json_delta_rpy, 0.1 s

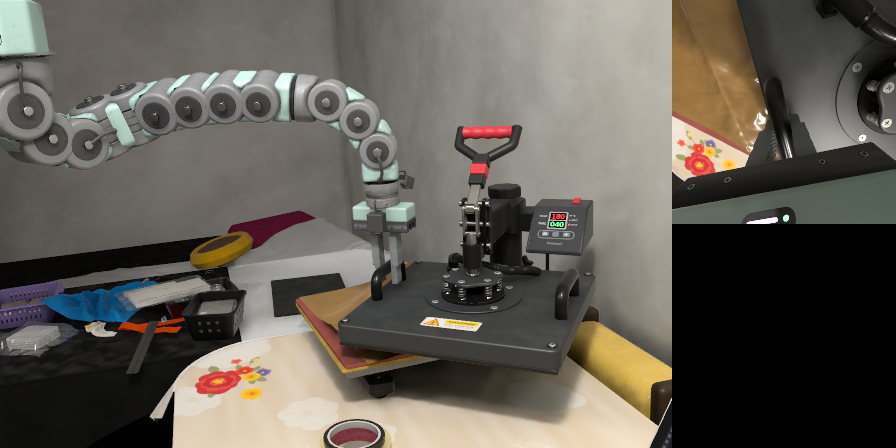R 752 -63 954, 2 1 -100, 77 -64 1, 22. Base. Camera 422 -1310 1382, 18 95 -24, 98 -20 -8

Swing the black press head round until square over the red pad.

{"arm": {"grip": 0.14}}
